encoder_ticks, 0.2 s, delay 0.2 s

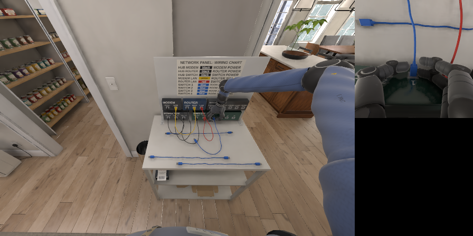R joints 97 35 -124 79 -57 9 45, 912 -331 79, 9 3 -100, -1 100 3, 19, tips 0 -22 159, 15 20 160, -15 20 160. Torso joints 846. Base. Head 0 42. Camera 143 -7 808, 74 0 -67, 0 -100 0
3156,2451,634,2947,1403,2145,2559,19,0,-22,159,15,20,160,-15,20,160,846,0,0,2048,2048,2527

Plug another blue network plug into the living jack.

3173,2471,642,2994,1383,2126,2592,23,0,-23,159,15,22,160,-15,22,160,846,0,0,2048,2049,2526
